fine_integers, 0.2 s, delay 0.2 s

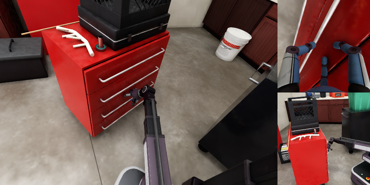R 469 -620 452, 58 -21 -79, 74 -27 61, 53, tips 0 -33 146, 30 20 147, -29 20 147. Camera 212 128 1371, 17 -66 -73, -90 -40 15
46870,-61964,45214,20960,14613,5011,5309,0,-3292,14647,2967,1979,14664,-2909,1956,14716

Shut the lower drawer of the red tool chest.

47137,-62061,45275,20958,14606,5009,5068,0,-3318,14715,2915,1778,14668,-2918,1608,14687
